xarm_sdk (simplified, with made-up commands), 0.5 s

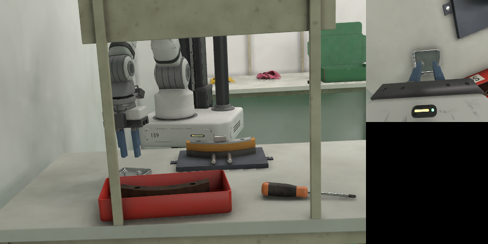R 578 44 916, -3 6 -100, 5 100 6, 28. Camera 1737 568 1255, -93 -30 -21, -29 95 -6
arm.set_servo_cartesian([578.3, 43.6, 916.4, 176.8, -1.8, 177.2])
arm.set_gripper_position(220)

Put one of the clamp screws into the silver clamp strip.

arm.set_servo_cartesian([590.9, 27.7, 901.8, 180.0, -0.4, 182.9])
